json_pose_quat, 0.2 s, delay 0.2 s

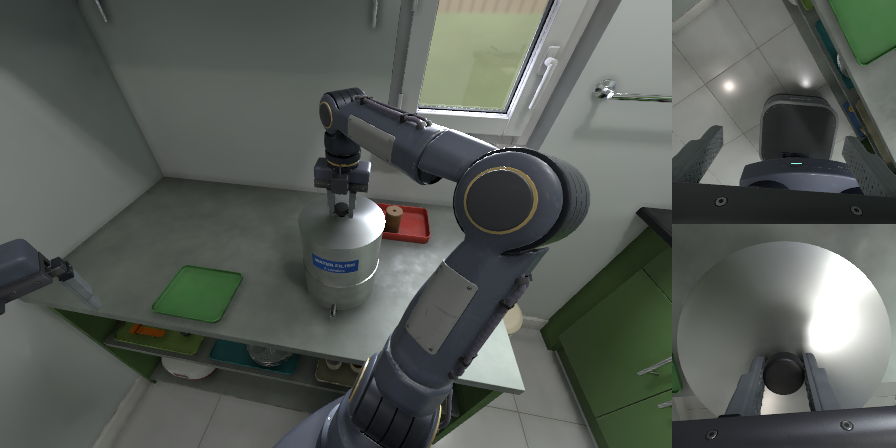R 372 -387 268, 0 1 -100, -79 -61 0, 33. L 429 121 312, 0 0 -100, 0 -100 0, 110. Base. Head -43 42. Camera 33 -57 653, 55 -50 -67, -68 -74 0
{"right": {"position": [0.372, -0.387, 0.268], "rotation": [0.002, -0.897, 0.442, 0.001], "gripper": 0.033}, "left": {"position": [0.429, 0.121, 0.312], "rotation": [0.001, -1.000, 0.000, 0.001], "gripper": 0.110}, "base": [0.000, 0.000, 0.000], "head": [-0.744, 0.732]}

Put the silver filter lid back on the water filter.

{"right": {"position": [0.372, -0.387, 0.267], "gripper": 0.056}, "left": {"rotation": [0.000, -1.000, 0.000, 0.001]}, "base": [0.000, 0.000, 0.001]}
